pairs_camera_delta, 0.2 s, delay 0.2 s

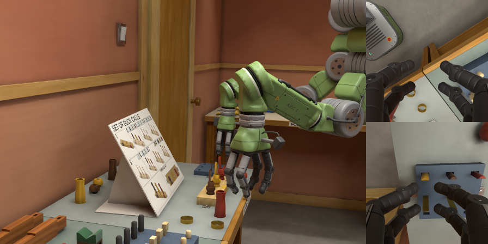R 168 120 1862, -8 98 15, -26 13 -96, 21, tips 19 -19 146, 18 18 146, -18 18 146, -18 -18 147. L 156 157 1082, -2 99 16, -77 8 -63, 36, tips 18 26 146, 18 -26 147, -18 -26 147, -18 26 147. Base. Camera 1301, 3 -99 -15

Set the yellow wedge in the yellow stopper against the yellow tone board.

R: position x=+0 y=+8 z=+4 rotation rx=+0.5 ry=+0.1 rz=+0.1 grip=+1 thumb thumb_x=+0 thumb_y=+0 thumb_z=+0 index index_x=+0 index_y=+0 index_z=+0 middle middle_x=+0 middle_y=+0 middle_z=+0 ring ring_x=+0 ring_y=+0 ring_z=+0 | L: position x=+0 y=+0 z=+0 grip=-1 thumb thumb_x=+0 thumb_y=+0 thumb_z=+0 index index_x=+0 index_y=+0 index_z=+0 middle middle_x=+0 middle_y=+0 middle_z=+0 ring ring_x=+0 ring_y=+0 ring_z=+0 | base forward=+0 left=+0 turn_left=+0.0
